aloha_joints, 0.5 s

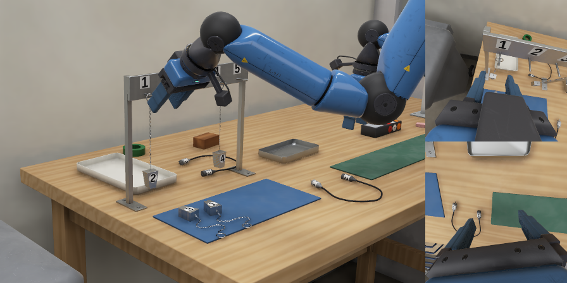R joints -27 10 102 4 -106 -168, 453 -4 131, 6 11 -99, 29 -95 -9, 94. L joints 47 18 100 30 -84 -39, 539 547 243, 71 2 -71, 3 -100 0, 46. Torso joints 806. Camera -472 1335 542, 71 -65 -29, -67 -74 2
[0.826, 0.311, 1.744, 0.532, -1.464, -0.683, 0.49, -0.480, 0.169, 1.783, 0.070, -1.850, -2.928, 1.00, 0.806]

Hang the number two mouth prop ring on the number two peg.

[0.779, 0.364, 1.665, 0.508, -1.421, -0.660, 0.49, -0.480, 0.169, 1.784, 0.070, -1.851, -2.928, 1.00, 0.806]
